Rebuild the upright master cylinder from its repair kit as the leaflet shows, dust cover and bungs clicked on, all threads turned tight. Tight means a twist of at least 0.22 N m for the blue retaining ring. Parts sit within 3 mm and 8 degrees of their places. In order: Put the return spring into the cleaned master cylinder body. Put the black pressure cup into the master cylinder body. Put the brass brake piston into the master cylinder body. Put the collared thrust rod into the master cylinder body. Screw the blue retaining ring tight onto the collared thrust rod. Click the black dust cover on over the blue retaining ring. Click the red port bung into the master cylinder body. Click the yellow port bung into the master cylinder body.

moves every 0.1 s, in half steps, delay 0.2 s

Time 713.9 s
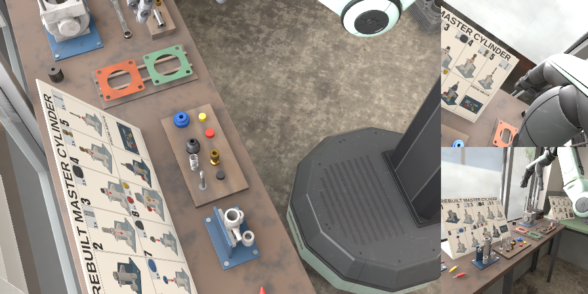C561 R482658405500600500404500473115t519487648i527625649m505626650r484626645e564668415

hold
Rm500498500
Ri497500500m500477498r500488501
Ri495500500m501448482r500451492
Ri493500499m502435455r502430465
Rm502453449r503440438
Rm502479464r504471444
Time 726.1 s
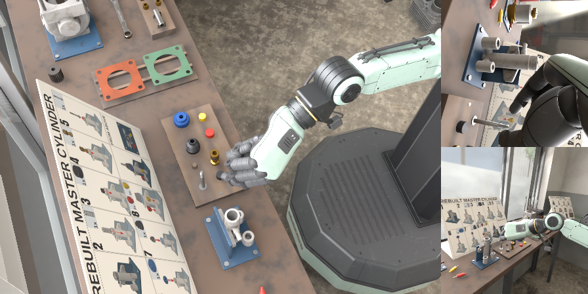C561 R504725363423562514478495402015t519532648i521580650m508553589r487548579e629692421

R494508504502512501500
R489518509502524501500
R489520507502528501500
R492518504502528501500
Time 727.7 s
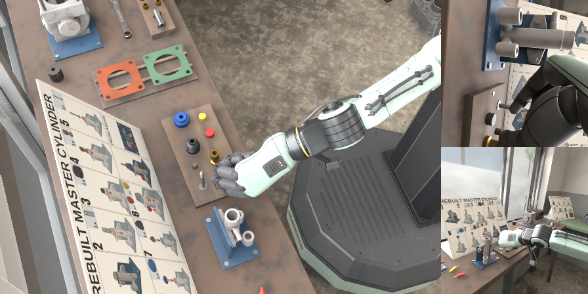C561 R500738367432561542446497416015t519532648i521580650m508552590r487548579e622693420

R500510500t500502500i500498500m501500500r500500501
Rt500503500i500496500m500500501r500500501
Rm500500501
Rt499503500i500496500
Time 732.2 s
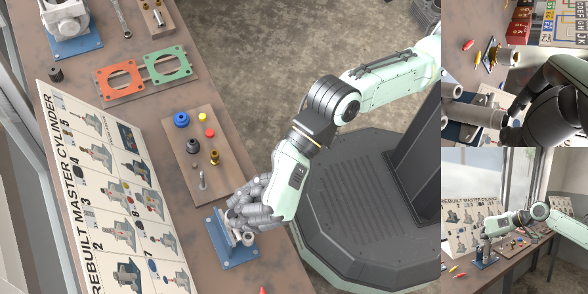C561 R506716335422562493506497400008t520537648i521573650m508554576r487551568e616694416

R515480513i499506500m500497505r500499506
R509488543499500497500m500499509r500498509
R498500571m500500507
R486510588499500497500i500501500m500500505r500499506
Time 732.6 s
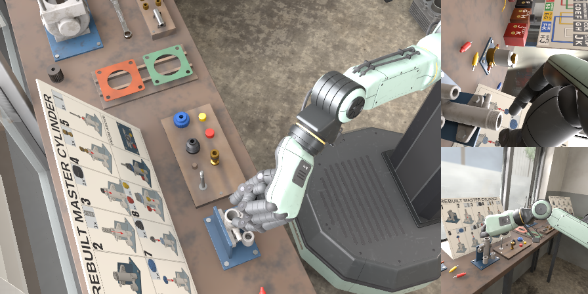C561 R507714336422562493506497400014t520533648i521578650m508553579r487550570e617694417

R480518594499502496500m500499504
R476526593499502496500m500500503
R473532592499500496500
R472536588499500496500m499501502
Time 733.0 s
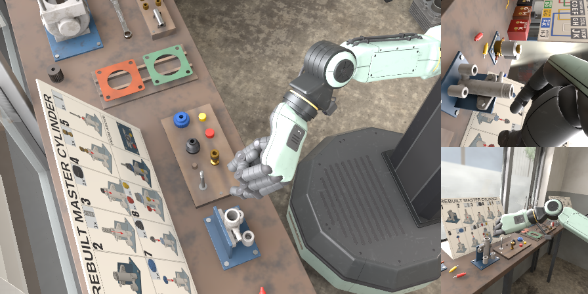C561 R506715354423563492506495400016t520531648i520581650m508551586r487548579e624693417

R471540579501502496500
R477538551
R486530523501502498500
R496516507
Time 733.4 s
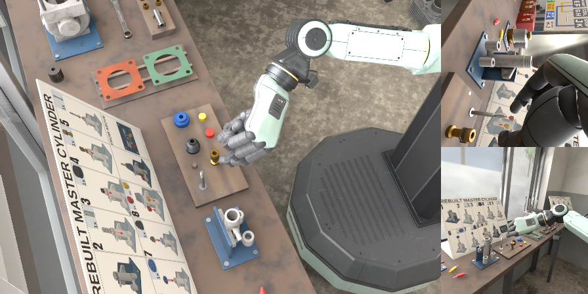C561 R500723374425565491506493400016t520531648i520581650m508552589r487548579e623693413

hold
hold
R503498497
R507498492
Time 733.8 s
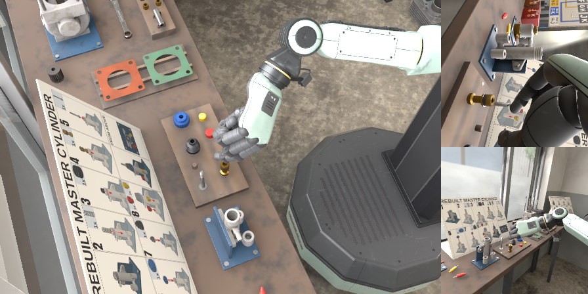C561 R498727377425566491506493400017t520531648i520581650m508552589r487548579e622693413

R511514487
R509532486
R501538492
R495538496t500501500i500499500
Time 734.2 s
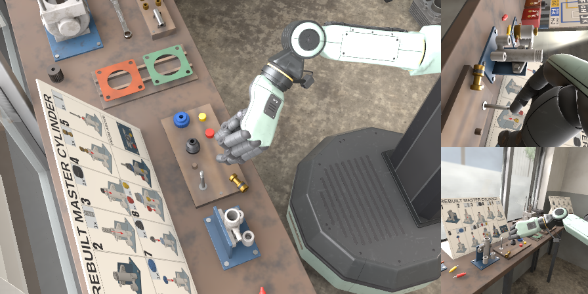C561 R500728375426566492505493400017t520531648i520581650m508552589r487548579e623693413

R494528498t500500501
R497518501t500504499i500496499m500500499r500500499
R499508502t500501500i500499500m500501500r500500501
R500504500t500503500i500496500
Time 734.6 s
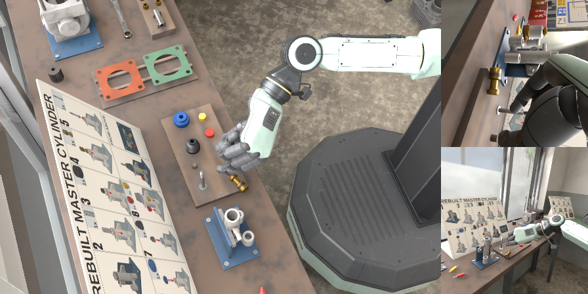C561 R499736374426566492505493400016t520532648i520581650m508552589r487548579e623693413

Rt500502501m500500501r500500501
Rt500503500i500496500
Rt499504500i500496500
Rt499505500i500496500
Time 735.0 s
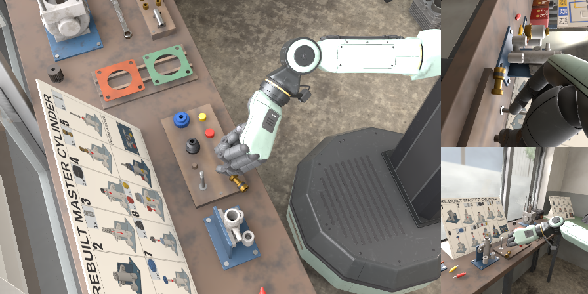C561 R499737374425566491505493400012t520534649i521578650m508553589r487548580e622693413

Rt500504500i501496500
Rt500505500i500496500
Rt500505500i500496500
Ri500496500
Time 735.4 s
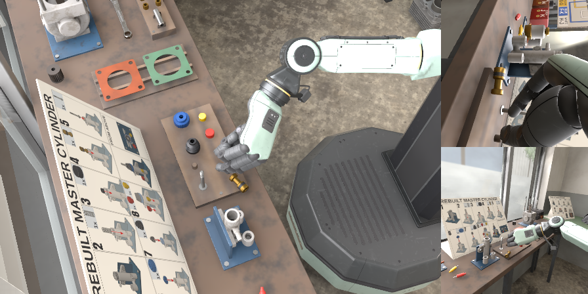C561 R499737374425566492505493400004t519539649i521573650m508552590r487548580e622693413

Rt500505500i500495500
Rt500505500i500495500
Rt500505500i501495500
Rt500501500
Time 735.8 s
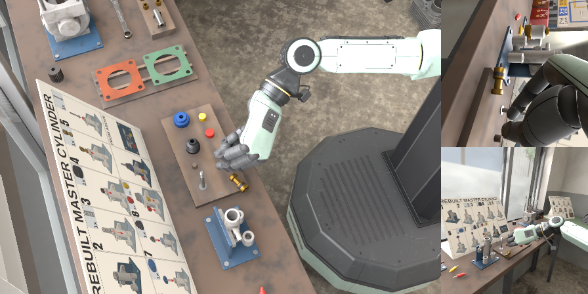C561 R499737374425566492505493400000t519544649i522568650m508552590r487548580e622693413

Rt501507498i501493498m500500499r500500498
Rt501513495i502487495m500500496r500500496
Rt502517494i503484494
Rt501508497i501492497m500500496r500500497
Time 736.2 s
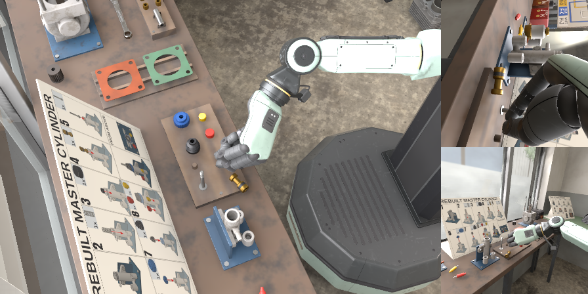C561 R499737374425566492505493400000t520549649i522564650m508552589r487548579e622693413

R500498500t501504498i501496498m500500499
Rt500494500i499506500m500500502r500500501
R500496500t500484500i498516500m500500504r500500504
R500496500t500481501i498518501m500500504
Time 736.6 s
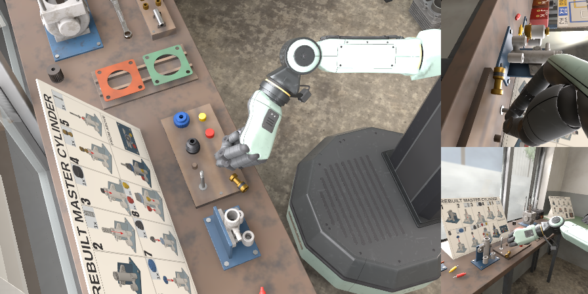C561 R499737374425566491505493400000t519549648i522563650m508552585r487548576e622693413

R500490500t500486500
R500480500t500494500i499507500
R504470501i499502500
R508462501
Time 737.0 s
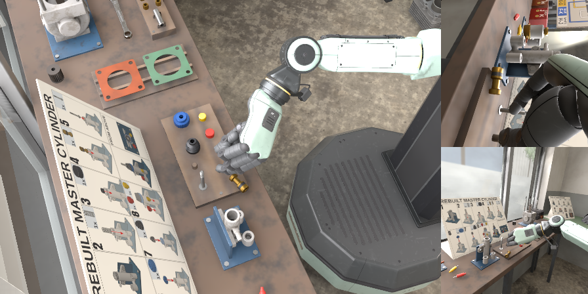C561 R499736374425566492505493400016t519532649i521580650m508552589r487548579e622693413

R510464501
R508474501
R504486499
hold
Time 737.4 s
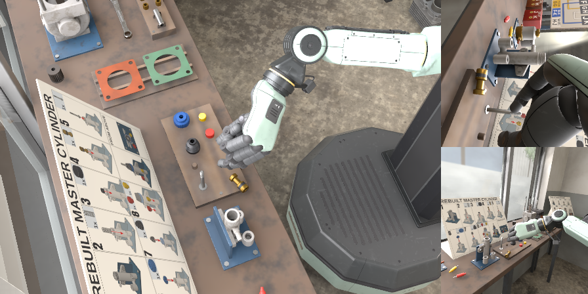C561 R501728374425566491506493400018t519530648i520582650m508552589r487548579e624693413

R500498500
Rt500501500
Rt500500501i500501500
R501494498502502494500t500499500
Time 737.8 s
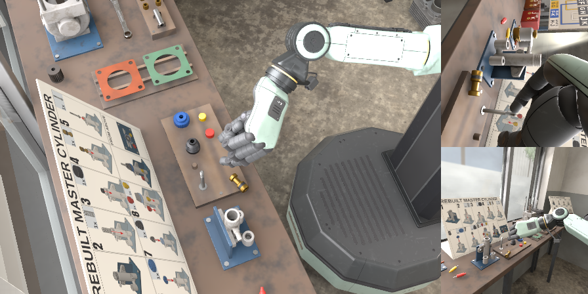C561 R501727374426566492505493400018t519530648i520582650m508552589r487548579e624693413

R500486494504506487500t500499500
R502484488508510482500
R508488482510514476500
R509492478510518474500
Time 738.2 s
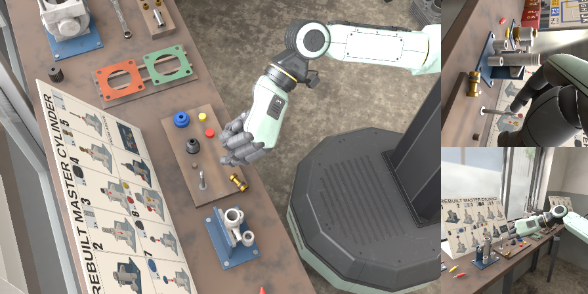C561 R501725373429570494503495400019t519530649i520583651m508552589r487548579e623693414

R509498478512522475500
R507502479513526479500
R507502479512528483500
R509504480510530489500
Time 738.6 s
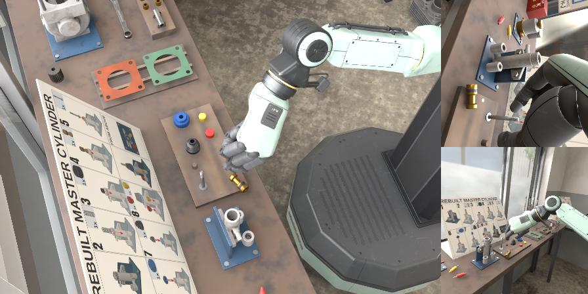C561 R504724370443582509489504401019t519530649i520583651m508552589r487548579e617694414

R511506480509532492500
R508508482507532498500
R508510482506534502500
R510512482502534507500
